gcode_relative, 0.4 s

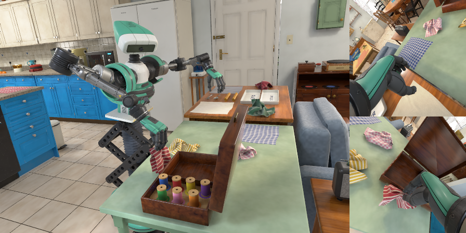R 386 -440 129, -3 0 -100, 100 1 -3, 0, tips 14 35 125, 21 50 126, 4 50 127, -12 47 121, -28 49 109. L 476 220 210, 0 0 -100, -87 50 0, 60, tips 15 -9 125, 21 -84 125, 4 -84 125, -12 -84 122, -28 -87 109. Base. Camera 812 -1269 564, -37 87 -32, 93 36 -9

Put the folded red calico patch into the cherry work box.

T1 G91 G1 X53.6 Y-3.9 Z-18.5 A-0.1 B2.7 C-0.9 S0.6
T2 G91 G1 X0.0 Y0.0 Z0.0 A0.0 B0.0 C0.0 S59.6
